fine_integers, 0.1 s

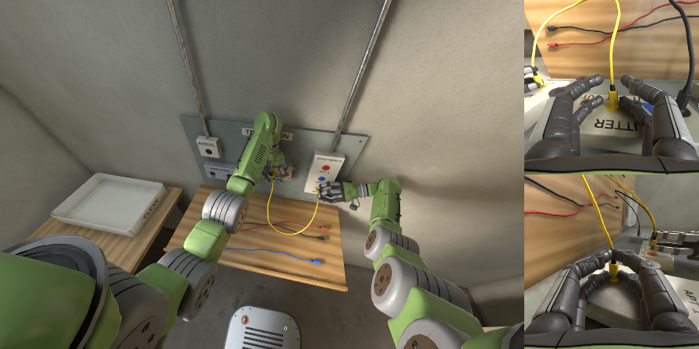R 600 -173 183, 1 93 -37, -4 37 93, 0, tips 18 -4 146, 18 5 147, -18 14 146, -18 -8 145. L 604 39 255, -2 -14 -99, 11 98 -14, 24, tips 18 20 147, 18 -20 146, -18 -20 147, -18 20 146. Base. Head 9 48. Camera 103 11 824, 66 11 -74, 16 -99 0
59969,-17338,18329,-374,25786,17435,0,1828,-419,14607,1842,539,14663,-1842,1412,14584,-1842,-825,14454,60426,3891,25511,-1686,-31152,2176,2387,1838,1983,14677,1842,-2004,14633,-1842,-2005,14672,-1842,2027,14640,0,0,0,1588,8390

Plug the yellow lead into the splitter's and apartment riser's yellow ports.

60434,-17362,18366,-264,25756,17410,0,1826,2922,12158,1842,-3991,10752,-1842,-3177,11230,-1842,3237,11262,60431,3988,26092,-1736,-31459,2149,2416,1834,1979,14682,1842,-1992,14638,-1842,-1993,14677,-1842,2027,14633,-6,-4,-3,1606,8368
